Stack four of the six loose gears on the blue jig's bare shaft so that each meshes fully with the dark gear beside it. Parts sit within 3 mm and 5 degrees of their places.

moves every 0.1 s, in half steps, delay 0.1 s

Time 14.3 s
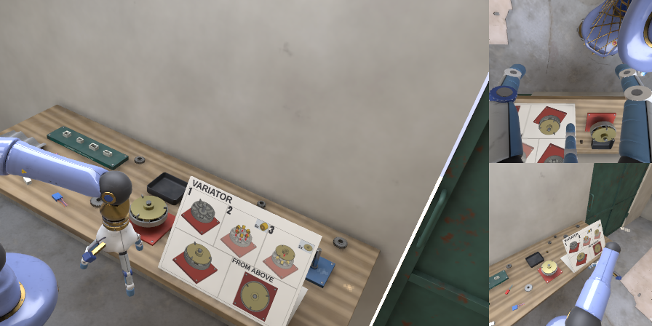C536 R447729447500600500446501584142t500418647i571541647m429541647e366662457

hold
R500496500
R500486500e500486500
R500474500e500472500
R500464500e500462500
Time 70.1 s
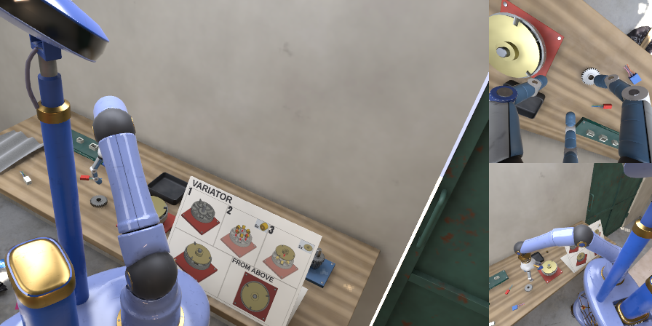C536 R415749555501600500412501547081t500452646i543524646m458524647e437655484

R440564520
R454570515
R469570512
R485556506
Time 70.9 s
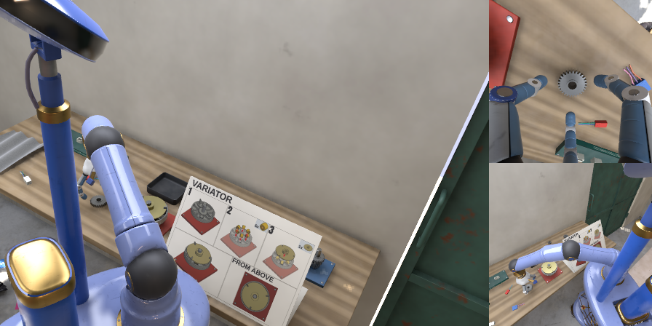C536 R404769559500600500412500547081t500452646i543524646m458524647e431671491

hold
hold
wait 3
R498512499500502500500t500503500i497499500m502499500
R496524499500506500500t500505500i495498500m504497500
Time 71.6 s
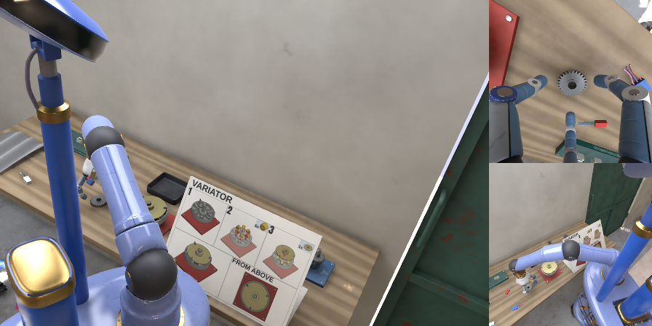C536 R404771559500600500412500548080t500452646i542524646m458524647e431671491

R496528499500508500500
R498528499500506500500t500505500i496498500m504497500
R500524500500504500500t500505500i496498500m504498500
R500518500t500505500i496498500m505498500
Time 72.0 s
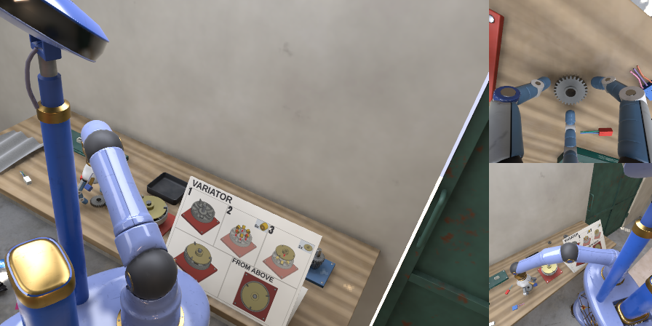C536 R404777559500600500414501552069t500458646i537522646m463521647e430675492

R500510500502502501500t500505500i496498500m505498500
Rt500505500i496497500m505498500
R501500498500500500500t500505500i496498500m504497500
Rt500505500i496498500m504497500
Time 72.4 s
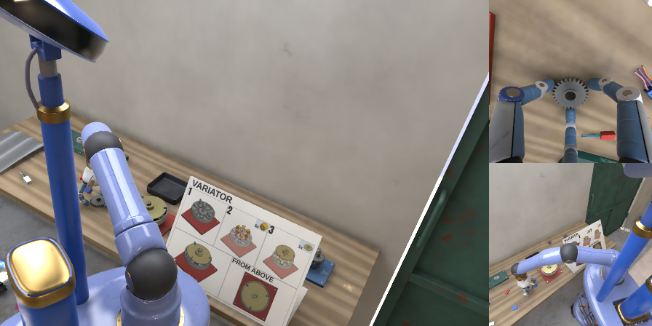C536 R404778559500600500415500553057t500464646i533519646m468519647e430675492

Rt500499500i496498500m504497500
Ri501500500m504497500
Rt500504499i497498499m504498499
Rt500510497i490494497m510494496
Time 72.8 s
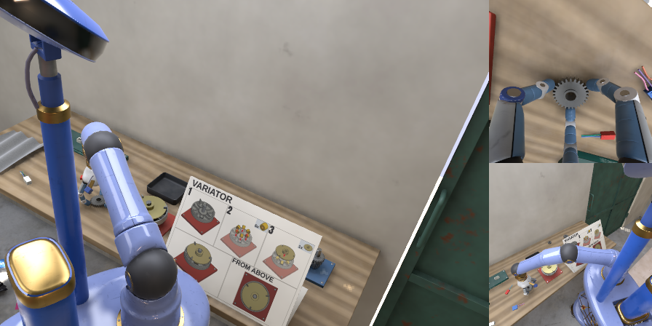C536 R404778559500600500415500552054t500465646i531518646m471517647e430675492

Rt500515496i484491495m516491494
Rt500514496i483490494m517490493
R500498500i484491495
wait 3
R500482500
R500462500e496482489
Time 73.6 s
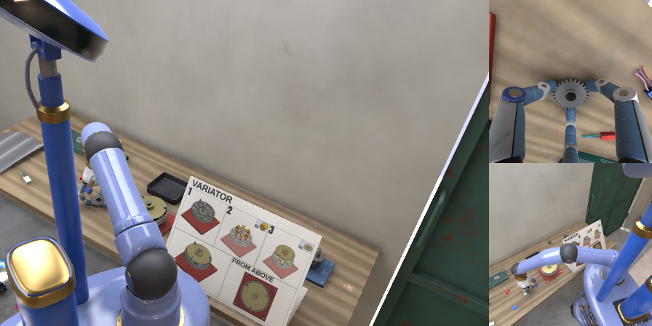C536 R404778559500600500415500552051t500467646i530517646m472517646e430675492

R501438498
R501418498
R511406498
R523404500i484493495m516489494
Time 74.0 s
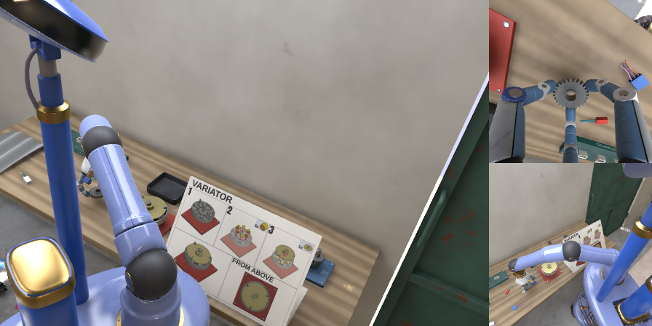C536 R404763559500600500415500552051t500467646i530517646m472517646e431666488

R548418499
R571436498
R591460498
R601480498
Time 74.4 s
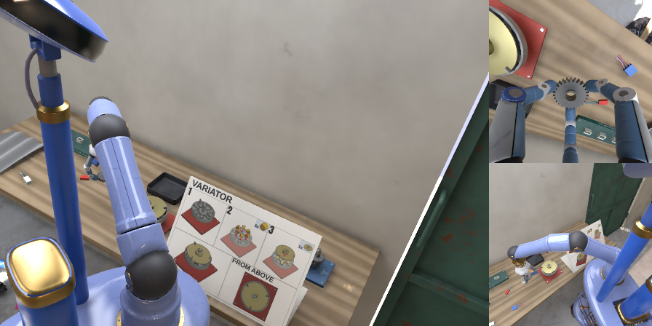C536 R416747559500600501415500552051t500467646i529518646m471517646e440655485

R606492499498498499500
R607496497e540478497
R607498497e538482499
R605498496e543484499
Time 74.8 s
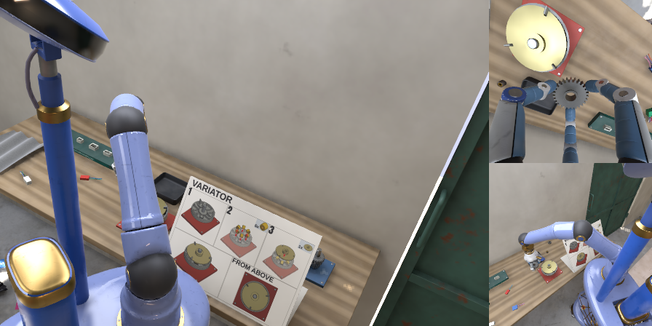C536 R440745558500600500414500551051t500467646i529518646m471516646e449649484

R607498497500500500500m516491494e544488501
R607498497
R607498497
R605496496500498500500
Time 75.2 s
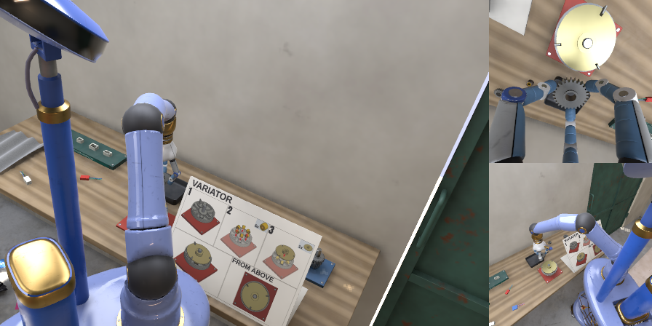C536 R463745558500600500414500551051t500467646i529518646m471517646e460647484

R604496495
R606498492
R605498486500500497500
R604498478
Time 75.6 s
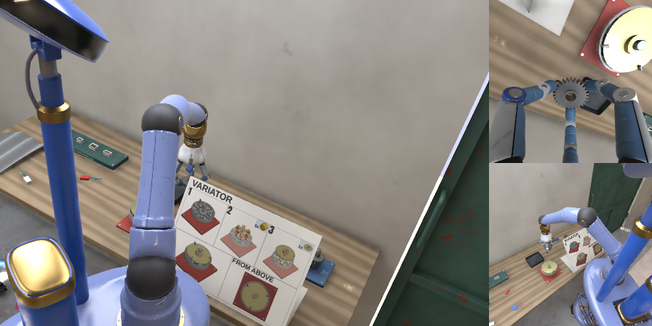C536 R487745557500600500414500551051t500467646i529518646m471517646e470647485

R601496471e539494494
R599498464500498500500e539494491
R597498457e540492487
R595496453
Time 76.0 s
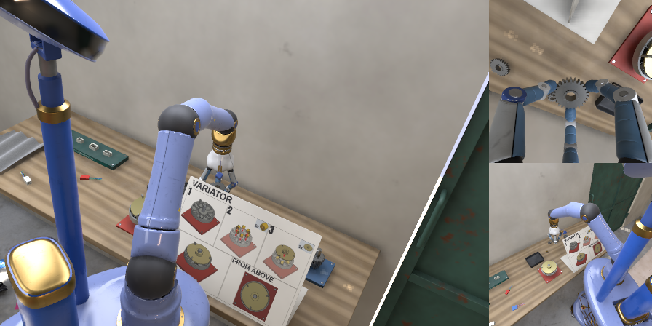C536 R509745550500600500413500550051t500467646i529518646m471517646e480645483

R594496448
R592498446
R591498445498498499500
R591498448
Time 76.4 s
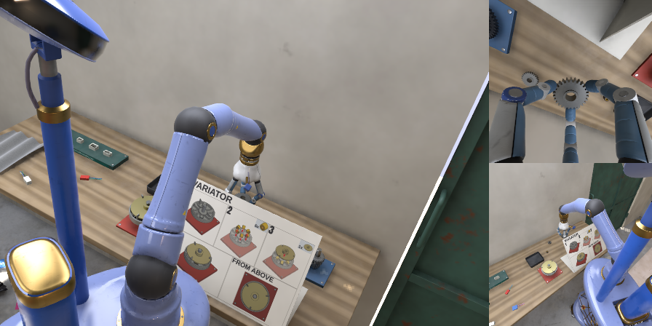C536 R530745539500600500413500549051t500467646i529518646m471517646e489644479

R591498448
R592498446e541506488
R592498446e540510490
R592498446501498498500e544512488
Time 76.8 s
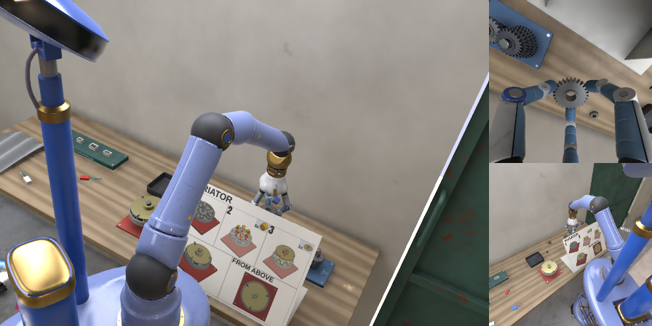C536 R550745527500600500413500549051t500467646i529518646m471517646e499645476

R591496448e548514486
R591496448e550516487
R591498448e551520488
R588500448
